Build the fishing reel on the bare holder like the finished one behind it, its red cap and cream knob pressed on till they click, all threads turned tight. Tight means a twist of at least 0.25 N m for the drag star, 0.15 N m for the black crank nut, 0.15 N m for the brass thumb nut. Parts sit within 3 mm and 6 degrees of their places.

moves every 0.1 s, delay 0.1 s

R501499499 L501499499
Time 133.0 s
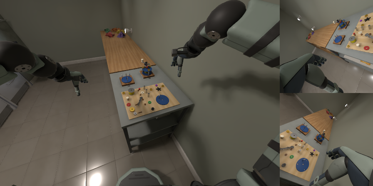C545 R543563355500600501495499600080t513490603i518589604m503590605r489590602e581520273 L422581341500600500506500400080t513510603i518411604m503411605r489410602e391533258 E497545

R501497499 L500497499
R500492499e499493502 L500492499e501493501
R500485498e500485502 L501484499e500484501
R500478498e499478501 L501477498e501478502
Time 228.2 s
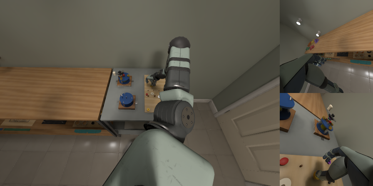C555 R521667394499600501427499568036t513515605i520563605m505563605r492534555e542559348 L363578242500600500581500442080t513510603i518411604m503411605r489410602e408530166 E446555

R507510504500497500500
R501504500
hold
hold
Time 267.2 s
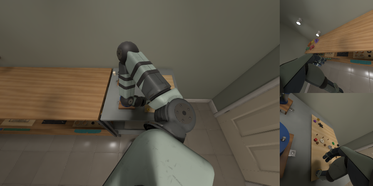C555 R509664337500600501573500568035t513515605i520563605m505563605r492534555e486557338 L364578242500600500582500442080t513510603i518411604m503411605r489410602e409530166 E446555

R518520490500509500500
R509514495
R503508498
hold
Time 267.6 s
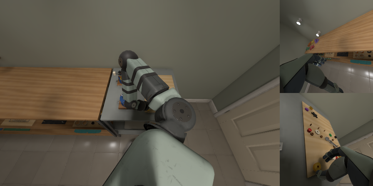C555 R515672333500600501580500559035t513515605i520563605m505563605r492534555e486567340 L364578242500600500581500442080t513510603i518411604m503411605r489410602e409530166 E446555

hold
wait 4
R501502500
R501505500
R501510500
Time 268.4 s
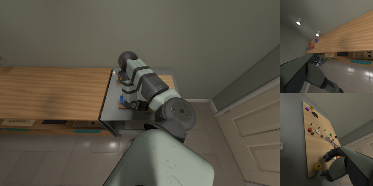C555 R515673333500600501580500560035t513515605i520563605m505563605r492534555e485568340 L364578242500600500581500442080t513510603i518411604m503411605r489410602e409530166 E446555

R501513500
R501512500
R501508500
R501504499
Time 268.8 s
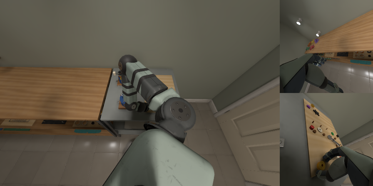C555 R515677333500600501580500560035t513515605i520563605m505563605r492534555e485572339 L364578242500600500581500442080t513510603i518411604m503411605r489410602e409530166 E446555

hold
hold
hold
Rt500504500i500496500m500496500
Rt500505500i500495500m500495500
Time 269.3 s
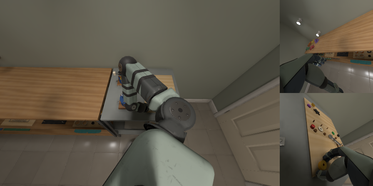C555 R515678333500600501580500560035t513515605i520563605m505563605r492534555e484574339 L364578242500600500581500442080t513510603i518411604m503411605r489410602e409530166 E446555

Rt500505500i500495500m500495500
Rt500504500i500495500m500495500
Rt500504500i500495500m500495500
Rt500504500i500494500m500495500
